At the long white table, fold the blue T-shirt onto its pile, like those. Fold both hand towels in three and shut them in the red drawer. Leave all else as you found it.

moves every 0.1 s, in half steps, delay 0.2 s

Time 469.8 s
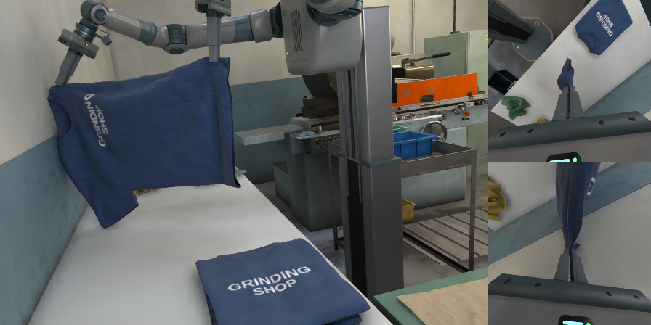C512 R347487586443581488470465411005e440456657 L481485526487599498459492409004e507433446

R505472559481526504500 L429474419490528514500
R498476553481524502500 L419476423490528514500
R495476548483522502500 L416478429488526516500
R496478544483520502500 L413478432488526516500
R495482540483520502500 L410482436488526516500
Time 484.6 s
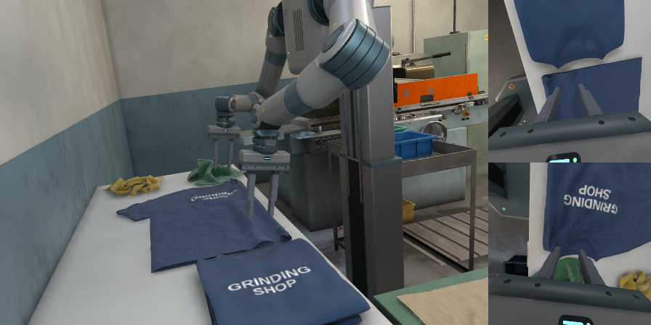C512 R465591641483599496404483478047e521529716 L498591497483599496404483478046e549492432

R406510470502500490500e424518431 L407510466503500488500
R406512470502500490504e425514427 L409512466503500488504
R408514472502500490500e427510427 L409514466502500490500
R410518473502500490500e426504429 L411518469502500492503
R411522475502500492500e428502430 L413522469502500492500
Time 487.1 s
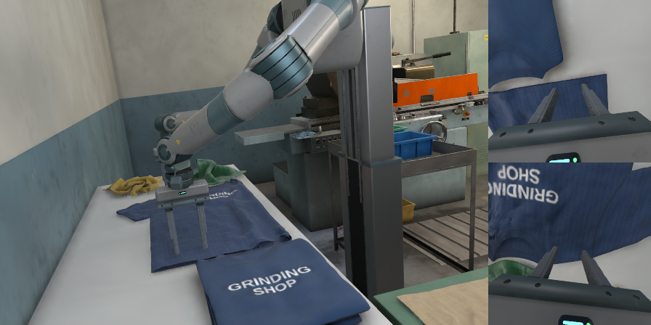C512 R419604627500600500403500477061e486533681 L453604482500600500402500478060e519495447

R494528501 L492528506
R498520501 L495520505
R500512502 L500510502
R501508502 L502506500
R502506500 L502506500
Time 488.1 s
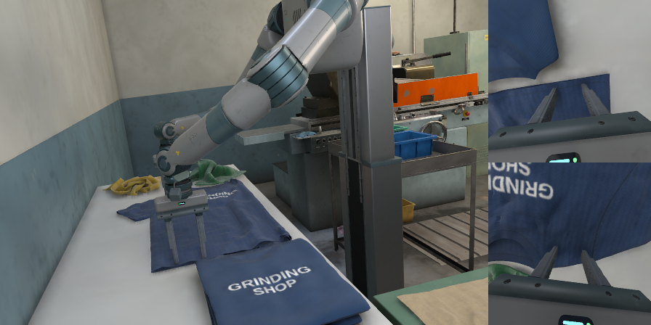C512 R418610627500600500403500477059e485534679 L451610483500600500402500478060e517499450

hold
L502504500
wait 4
R504504501500500500490 L504502501500500500490
R508504502500500500490 L508504502500500500490
R512504503500500500490 L512504503500500500492
R514504503500500500492 L514504503
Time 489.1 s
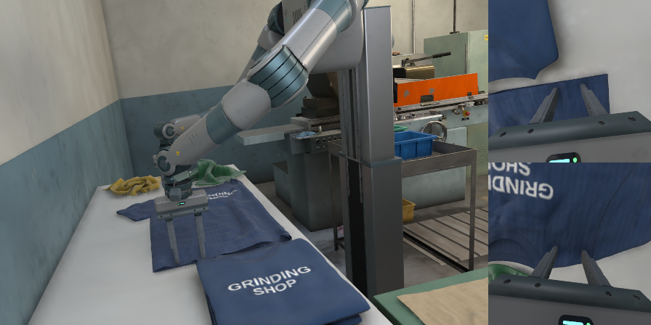C512 R418610627500600500403500477050e485534679 L451610483500600500402500478051e517499450

R516504504500500500490 L516504504500500500490
R516504504500500500493 L516504504500500500492
R515504506500500500490 L516504504500500500490
R515504506 L516504504
R513504505500500500490 L516504504500500500490
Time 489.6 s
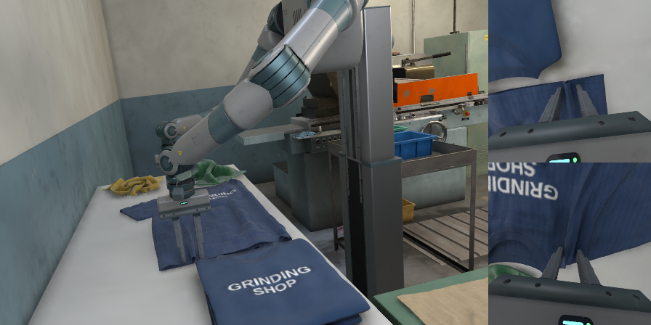C512 R420610628500600500403500477029e487534680 L453610483500600500402500478031e518499449

R515504506500500500490 L516504504500500500490
R514506503500500500494 L514504503500500500492
R516506504 L514504503
R516504504500500498493 L514504503500500500494
R515504506500500498493 L516504504
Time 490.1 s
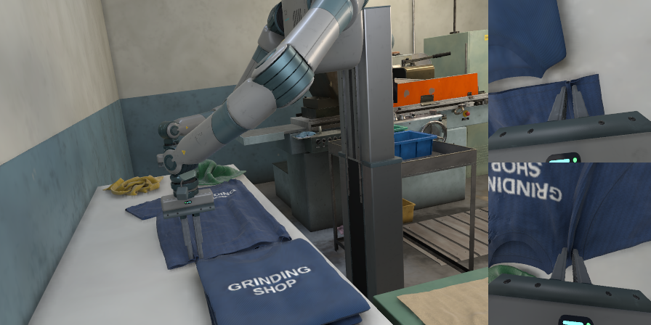C512 R422610628499600500403499477013e488534682 L455610484500600500402499478013e519499448

R515506506 L516504502
R516504504 L516504502
R514506503 L516504502
R512506503502500500490
hold
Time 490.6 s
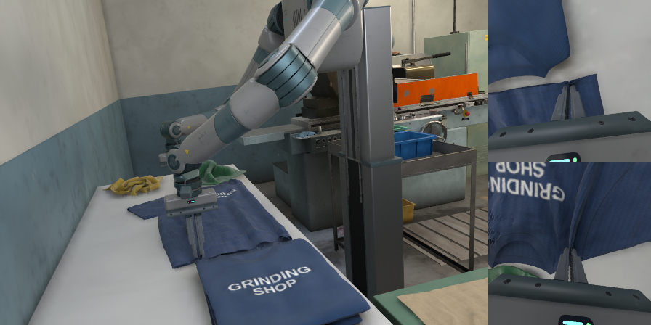C512 R424610629500600500403500477005e489535683 L457610484499600500402499478006e521499447

L506506501
R505504503500500498500
hold
hold
hold
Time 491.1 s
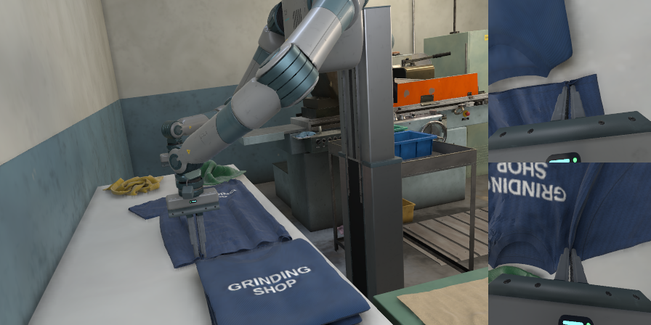C512 R424610629499600500403500477004e490535684 L458610484499600500402499478006e521499447

R505490503 L506490499500498498500
R505474505500500498500 L507474497501498496500
R507450506501500496500 L509450496501498494500
R508428508501500494500 L509428496501500494500
R515412508502500492500 L515412499501500494500
R519404508502500492500 L520404501502500492500
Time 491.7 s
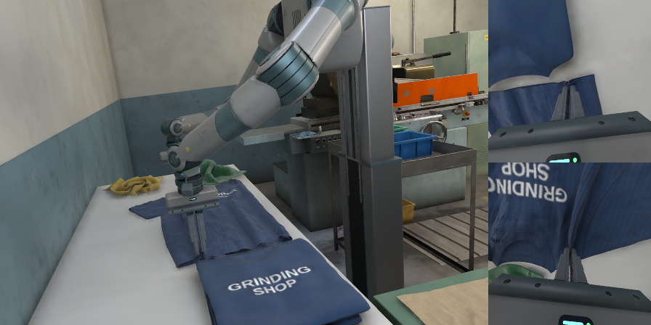C512 R425607629500600500403500477004e489534685 L458607484501600500403501477006e522498446

R525402508502500490500e462452530 L528402504502500490500
R533402508503500486500e453436540 L534402506503500486500
R541406510504500484500e448424545 L541406510504500484500
R548408513502500482500e450422546 L549408512504500484500
R556412515502500482500e456420545 L556412513504500484500
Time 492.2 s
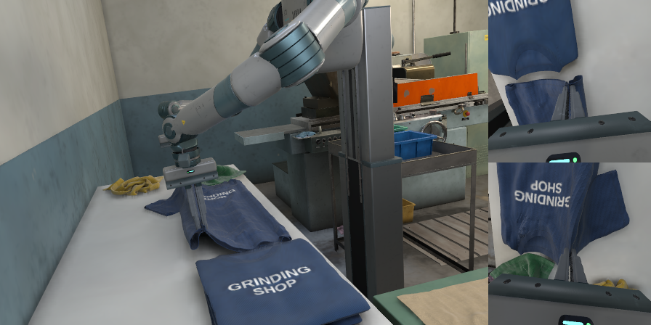C512 R429587631507600502403507477004e482523693 L463587484507600502403508477006e525486439

R562412517502500482500e460418546 L560412514504500484500
R568416516504500482500e465418543 L568418516504500482500
R572422517504500484500e469418542 L572422517502500482500
R578428518504500484500e476420542 L578430518502500484500
R584434520504500484500e482422543 L580434517504500484500
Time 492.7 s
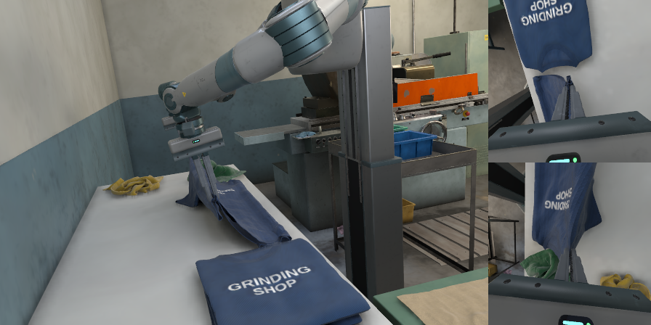C512 R439571633516599504404517478004e476510701 L473571487516599504404517478006e528480435

R588440521502500484500e491432539 L586440518503500486500
R591446522502500484500e495436538 L590444519503500486500
R595452523502502484500e504452534 L593452522503500486500
R597458523504502484500 L595460523503500486500
R600466522503500486500 L599468523503500486500
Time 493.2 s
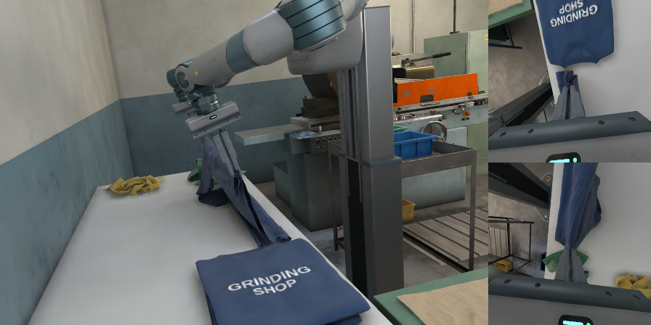C512 R455557637525597506406526478004e473495711 L489557490526596506406527478006e534474431

R599474523503500488500 L599474523503500488500e534488485
R598482521502500490500 L598482521502500490500
R591488522502500490500 L590486519502500492500
R578492518 L576490518502500492500
R560494514501500494500 L560494514
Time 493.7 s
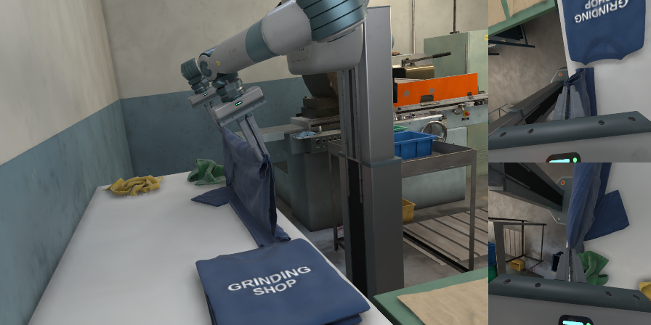C512 R477551642533594508408534479004e478490719 L511551495534594508409535479006e544471427

R537496509 L537498509
R519498505
R508498502500500498500
L504498501500500498500
hold
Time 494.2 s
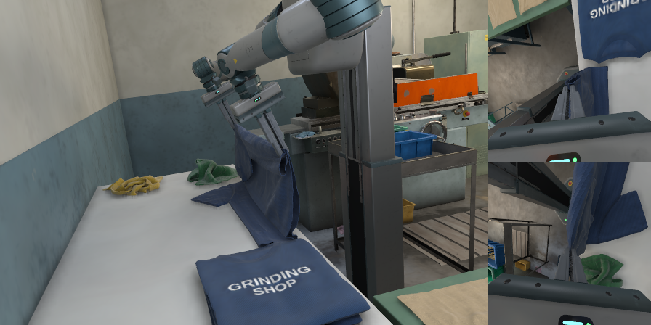C512 R486550644536593509410537479004e480489721 L520550497537593509410538479006e547471426

hold
hold
hold
hold
hold
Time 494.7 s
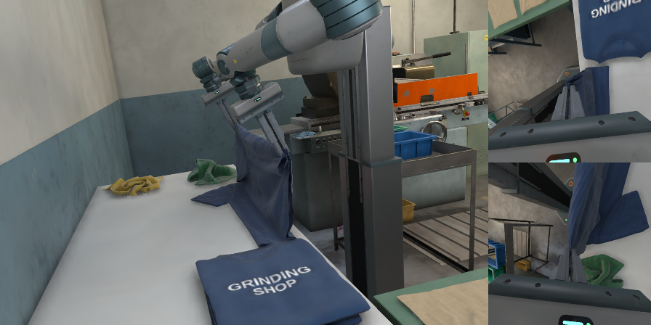C512 R487550644537593509410538479004e480489721 L520550498537592509410538479006e547471426

hold
hold
hold
hold
hold
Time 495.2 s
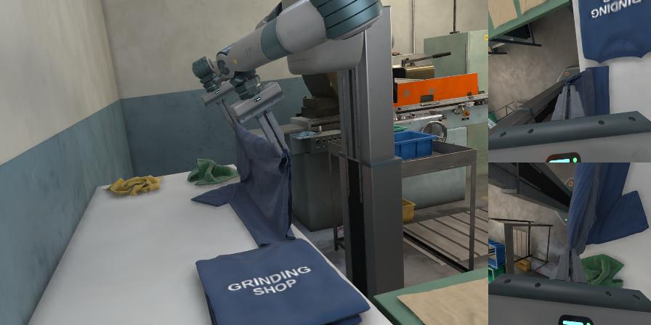C512 R487550644537593509410538479004e480489721 L520550498537592509410538479006e547471426

hold
R494508499 L494508499
R486520497 L486518497498500501500
R475534494 L477532494
R465542494 L466542494
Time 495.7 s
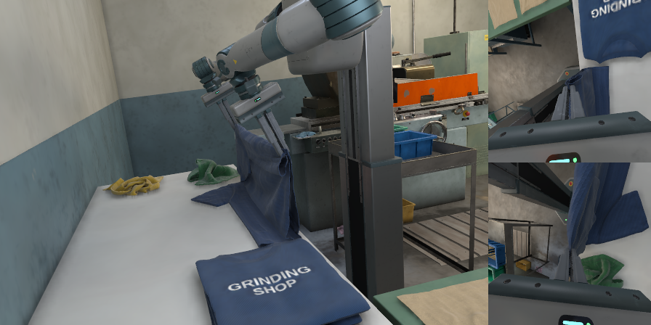C512 R486550644537593509410538479004e480490720 L520550497537592509410538479006e546472426

R457548490 L457548492
R451552488 L451552490
R447554488 L446552487
R446552487 L446552487500502502500
R443550489 L444552487
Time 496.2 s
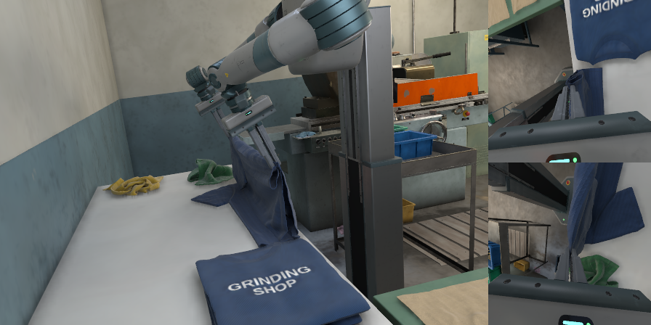C512 R478560642537592509410538479004e478495716 L512560496537592508410538479006e540477429

R443550489 L444550487e460518519
R443550489 L444550487
R444550487 L444550487
R442550486 L442550486
R442550486 L442550486
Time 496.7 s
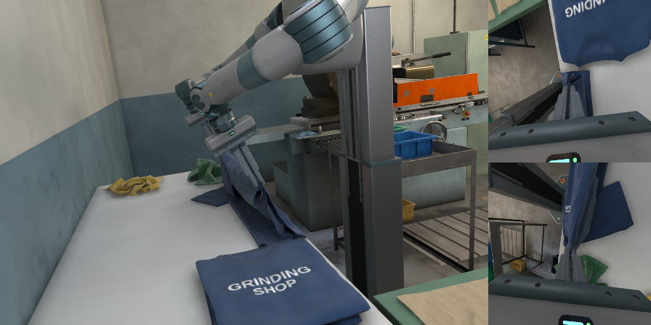C512 R466571639537592509410538479004e475500710 L500571493537592508410538479006e533481433

R442550486 L442550486
R442548486 L442548486
R441548488 L442548486
R443548489 L442548486
R444550487 L442548486
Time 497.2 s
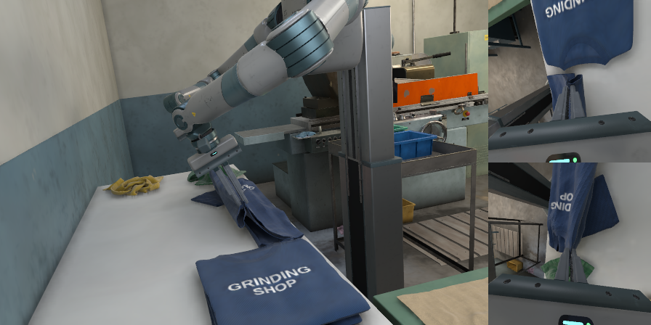C512 R455580636537592509410538479004e472503703 L489580490537592508410538479005e527486438

R444550487500500502500 L444550487
R442550486 L443550489
R441548488 L442550486
R441548488 L442546486e452524548
R440546486 L440546486e451522550
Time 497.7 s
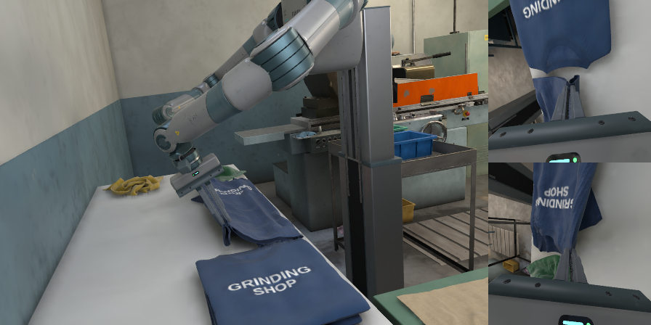C512 R441592633537592508410538479004e467508691 L475592487537592508410538479005e517493446

R440544486 L440544486
R438540485 L438542485
R440536486 L440536486
R442530486 L442530486
R451524488 L449524488
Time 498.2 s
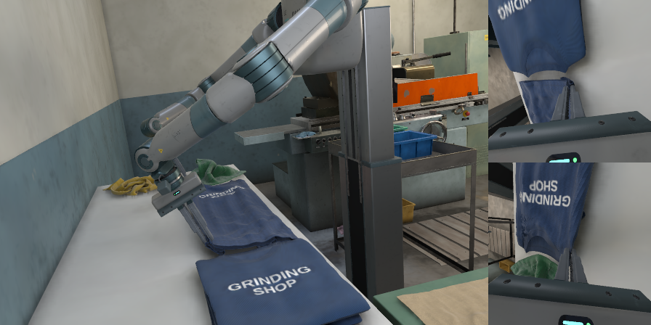C512 R428602631537592508410538479004e462511678 L462601484537592508410538479005e507498457

R461518491 L461518491
R477510494 L477510494
hold
hold
hold
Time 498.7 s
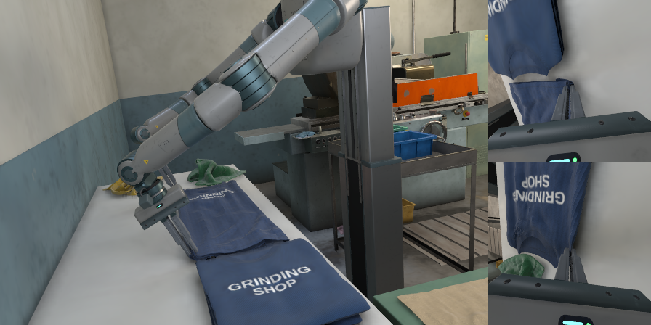C512 R420606628537593508410538479004e459511669 L453606482537592508410538479005e502501465

hold
hold
R501496502500500500511 L502496500500500500510
R502494500500500500528 L502494500500500500526
R500488500 L500488500
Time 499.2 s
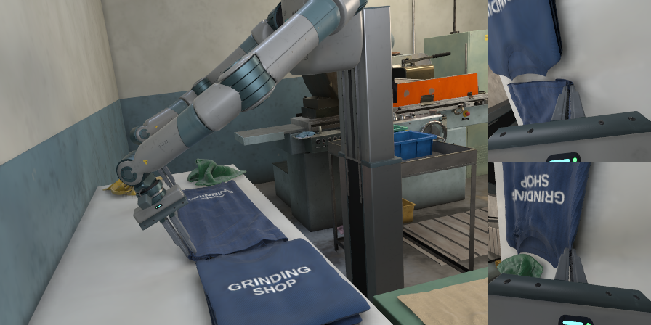C512 R419606628537593508410538479004e459511668 L453606482537593508410538479006e502501465

R496484499 L496484501
R490476498 L490474498
R484466496 L484466496
R482450496 L484450496
R484440496 L486440497
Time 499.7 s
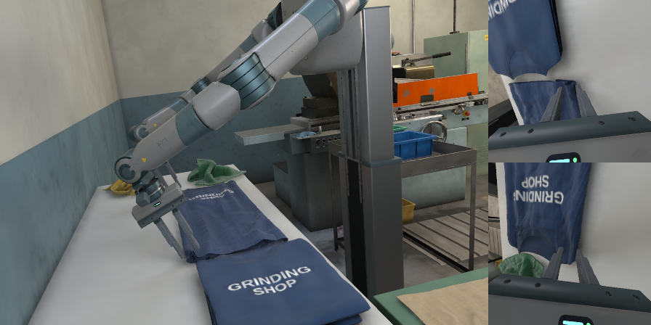C512 R418604628537593508410538479032e458509668 L452604482537593508410537479032e501499465

R492450498 L492450498
hold
R502488500
L502496500
hold
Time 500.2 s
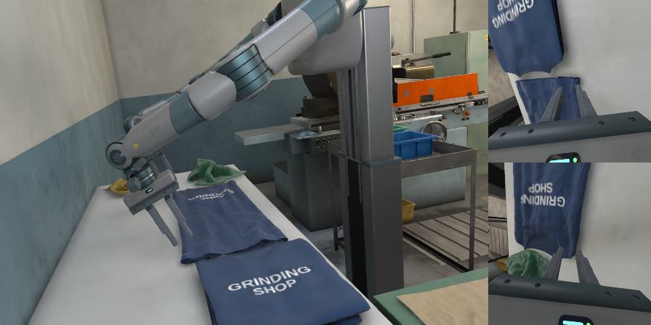C512 R415595627537593508410537479032e457506670 L449595481537593508410537479032e501495462

hold
R504492501498498501503 L505490514498494501503e498490500
R506484501498494501505 L510480527497490505505
R507474504497490503500 L516466545494484507500
R509466504495488505500 L519458560492480508500
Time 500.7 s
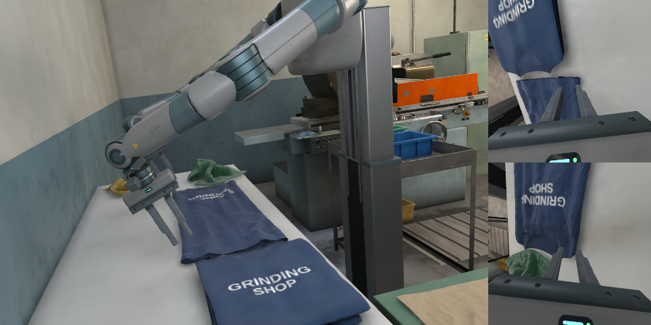C512 R415595628536593508410537478037e457505671 L449595482536593508410537478036e501494461

R511462507494484507500 L522452571489474510500
R513460507492484506505 L524450580489470512505
R513460507492482506500 L525450584489470512500
R513460507492482506500 L527456586489470512503
R513462505492482506500 L527466586489470510500e498494500
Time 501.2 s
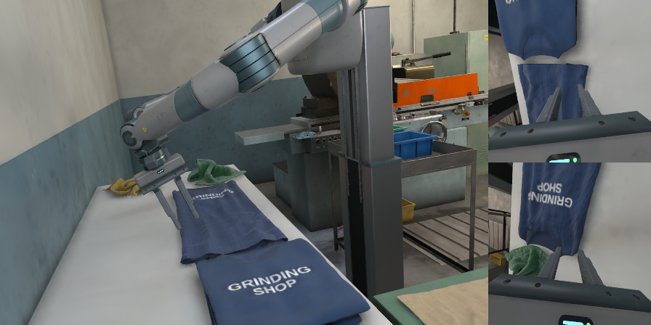C512 R417589628532594508411533470042e457503677 L452587493529595507412530463042e505490455

R513464505492482506505 L527478586491470510500e492498506
R515468506492482506500 L528486589494472509500
R517472506492482506500 L528494591494476507505
R517476506492482506500 L529498593495478505500
R517482506492482506505 L529498593497480505500
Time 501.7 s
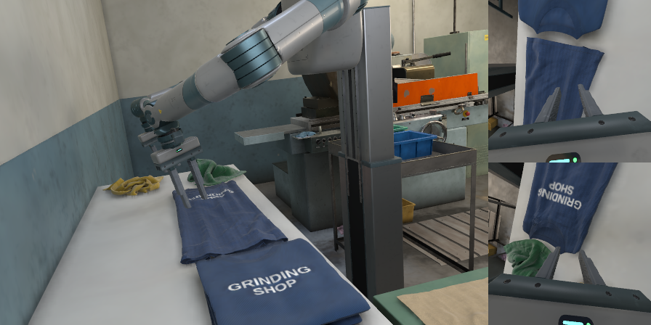C512 R419581630526596507415526455047e459499687 L458580513519598505421518442049e505489455

R517486506492482506500 L529498595497480505500
R517492506494482507500 L529498593497482505505
R519494505494480507500 L531498596497482505500
R519498505495480505505 L531498596497482505500e472524547
R519498507497480505500 L531498596496480507500e472524551
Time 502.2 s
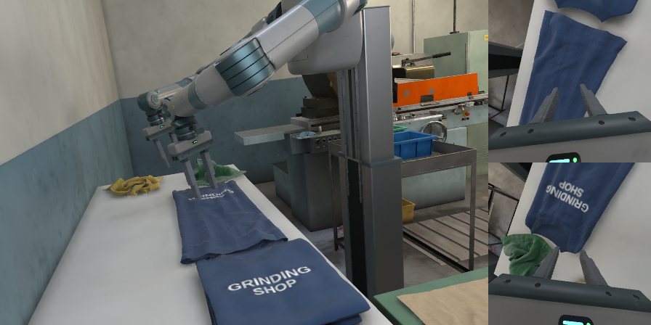C512 R422578631521598505419520444052e462498692 L463580530515599504428514432055e501493461

R519498505497480505500 L531498596496480507505e470524557
R521498505497480505500 L531500596497480505500e471528561
R523498506497480505505 L531500596497480505500e472530567
R523500506497480505500 L531498596497480505500e473532570
R523500506497480505500 L531498596497482505505e474532574
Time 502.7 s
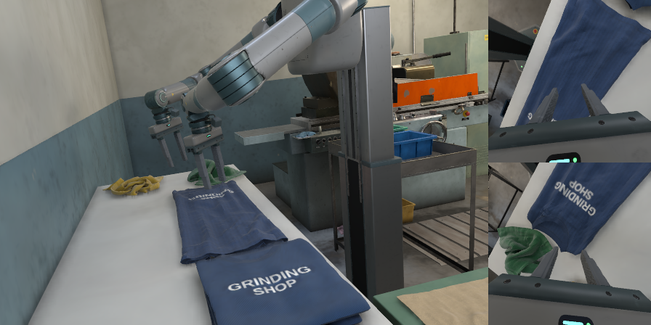C512 R426578632516599505428515432062e465497698 L469581552510599503439508421060e494500474

R523500506497480505500 L531498596498482508500e476530576
R523500506497480505504 L533498594497482505500
R524500504497480505500 L536498593499482506500
R526502504497480505503 L536498593499484504505
R526502504497480505500 L536500591499486504500
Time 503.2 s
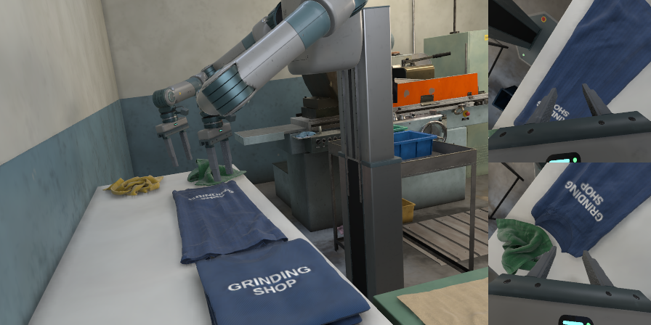C512 R430579634511599504439510422066e467497702 L475580572506600501450504413065e489506490

R528502503497480505500 L536502591499488504500
R528504504497480505500 L536502591499488504500
R530504505497480505500 L538502591500488502500
R528506504497480505500 L538502591500488502500
R528504503497480505500 L538504591500488502500
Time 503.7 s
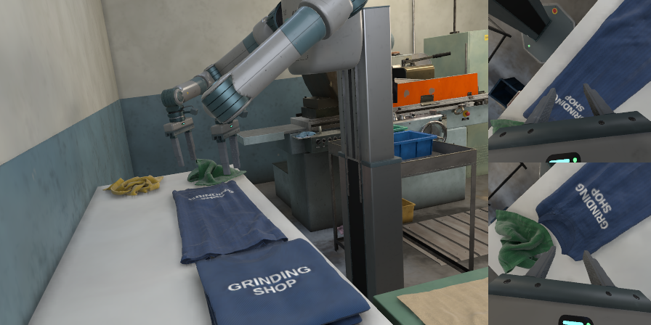C512 R434579635507600503449507414069e470496706 L481581589503600500458502409070e487511504

R530506505497480505500 L540504592501488504500e503520591
R530508505497480505500 L540504590501488504500
R530510505497482503500 L539504585501490504500
R528508503497484503500 L537504579500490502500
R524506502497486503500 L529504567500492502500
